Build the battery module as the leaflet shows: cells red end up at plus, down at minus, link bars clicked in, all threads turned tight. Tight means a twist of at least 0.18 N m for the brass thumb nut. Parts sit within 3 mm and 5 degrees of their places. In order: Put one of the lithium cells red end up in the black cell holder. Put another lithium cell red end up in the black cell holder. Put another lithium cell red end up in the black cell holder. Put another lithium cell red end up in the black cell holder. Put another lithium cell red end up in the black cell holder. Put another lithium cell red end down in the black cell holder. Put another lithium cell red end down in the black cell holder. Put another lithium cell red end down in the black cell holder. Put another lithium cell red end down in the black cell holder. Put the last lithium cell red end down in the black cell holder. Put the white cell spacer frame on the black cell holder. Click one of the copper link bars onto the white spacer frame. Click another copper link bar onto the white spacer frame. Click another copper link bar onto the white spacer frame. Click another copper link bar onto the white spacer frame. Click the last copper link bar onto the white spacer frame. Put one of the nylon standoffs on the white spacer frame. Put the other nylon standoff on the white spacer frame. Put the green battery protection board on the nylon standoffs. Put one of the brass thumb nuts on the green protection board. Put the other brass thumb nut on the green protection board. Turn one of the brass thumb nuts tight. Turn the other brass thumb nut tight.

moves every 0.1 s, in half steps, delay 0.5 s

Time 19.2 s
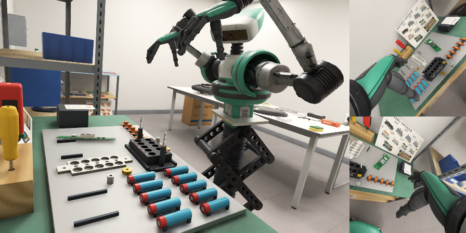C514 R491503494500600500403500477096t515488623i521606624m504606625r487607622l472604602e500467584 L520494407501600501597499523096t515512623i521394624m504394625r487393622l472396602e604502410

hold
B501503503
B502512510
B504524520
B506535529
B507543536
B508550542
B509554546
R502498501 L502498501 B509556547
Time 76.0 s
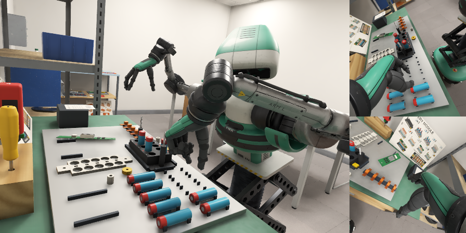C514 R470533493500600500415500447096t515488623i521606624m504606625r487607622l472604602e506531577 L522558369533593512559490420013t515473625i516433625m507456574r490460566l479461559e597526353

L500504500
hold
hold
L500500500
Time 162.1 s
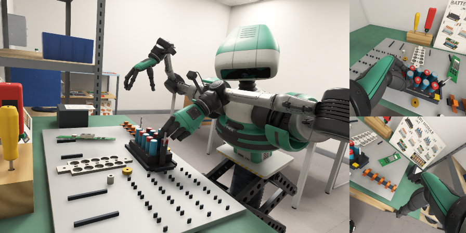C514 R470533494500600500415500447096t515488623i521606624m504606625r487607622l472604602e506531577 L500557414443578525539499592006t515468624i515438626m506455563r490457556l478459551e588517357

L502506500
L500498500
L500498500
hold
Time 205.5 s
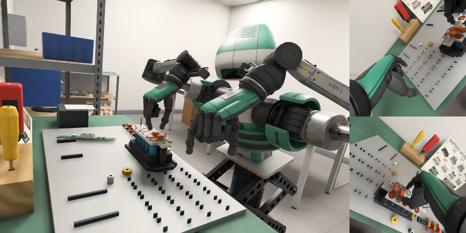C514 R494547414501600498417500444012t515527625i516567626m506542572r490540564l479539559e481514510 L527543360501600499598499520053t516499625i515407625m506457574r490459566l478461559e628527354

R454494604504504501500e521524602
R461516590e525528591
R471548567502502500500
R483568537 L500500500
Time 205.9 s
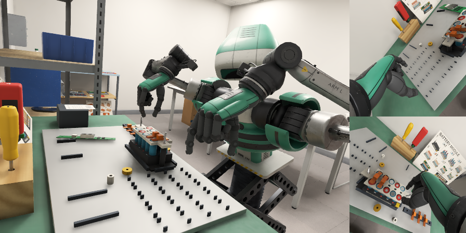C514 R485543435501600499416500445012t515527625i516567626m506543573r490540566l479539560e481517532 L526543360501600499598499520053t516499625i515407625m506457574r490459566l478461559e628527354

R493570514
R500562502
R502550500
R500534500
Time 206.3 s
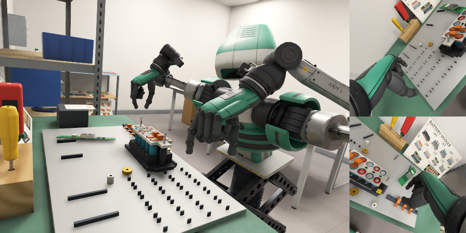C514 R476545456500600501415501447013t515527625i516567626m506543574r490540566l479539560e486524552 L526543360501600499598499520053t516499624i515407625m506457574r490459566l478461559e628527354

R500520500
R500508500
hold
hold
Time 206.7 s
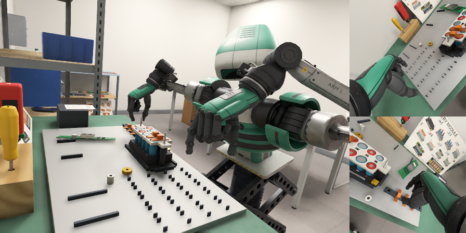C514 R474560459501600501415501447013t515527625i516567626m506543574r490540566l479539560e487529556 L526543360501600499598499520053t516499625i515407625m506457574r490459566l478461559e628527354

R501508498
R501516498499500502500
R502518500
R500518500
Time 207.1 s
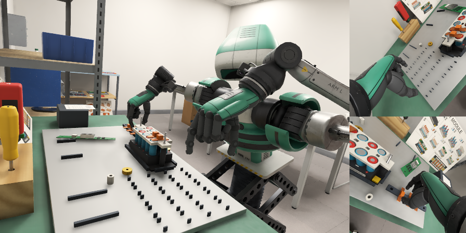C514 R474564459501600501415501447013t515527625i516567626m506543574r490540566l479539560e487530556 L526543360501600499598499520053t516499624i515407625m506457574r490459566l478461559e628527354

R500516500
R500510500
R500504500
hold
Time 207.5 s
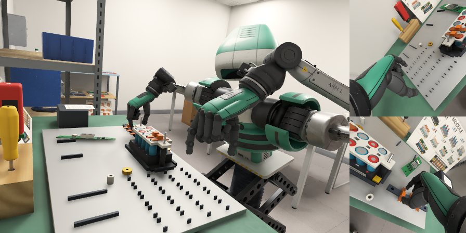C514 R474566459500600500415500447013t515527625i516567626m506543574r490540566l479539560e488531556 L526543360501600499598499520053t516499625i515407625m506457574r490459566l478461559e628527354

hold
Rt500506500i500495500
hold
Ri500494500
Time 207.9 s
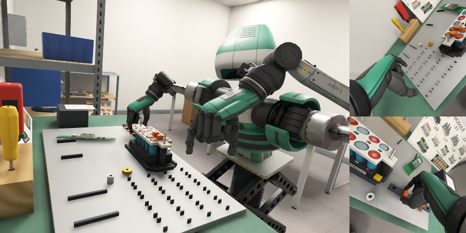C514 R474569458500600500415500447013t515527625i516567626m506543574r490540566l479539560e488532557 L526543360501600499598499520053t516499625i515407625m506457574r490459566l478461559e628527354

Rt499506500i500494500
Rt500501500i501494500
Rt500502499i500497499
Rt501506498i501494498m500500499r500500499l500500499
Rt501512496i501491496m500500497r500500497l501500497
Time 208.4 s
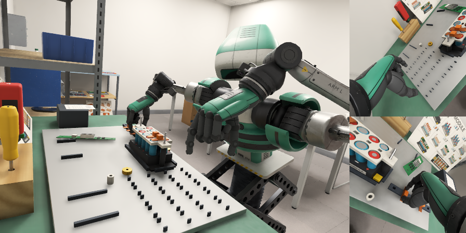C514 R474569458500600500415500447007t515532625i516564626m506543574r490540566l479539560e488532557 L526543360501600499598499520053t516499625i515407625m506457574r490459566l478461559e628527354

Rt502513496i502489496
Rt501513496m500500497r500500497
R500498500m500500497r500500497l501500497
R500496502m500500497
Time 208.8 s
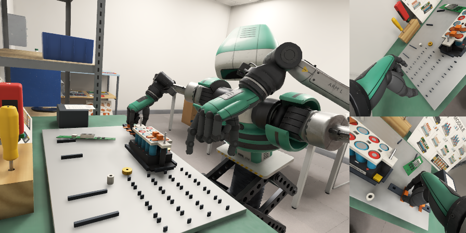C514 R474569458500600500415500447005t515532625i516560626m506543574r490540566l479539560e488532557 L526543360501600499598499520053t516499625i515407625m506457574r490459566l478461559e628527354

R500490502m500500497r500500497
R500482500m500500497r500500497l500500498
R500470500
R500454500m500500497r499501498l500501498e499480496
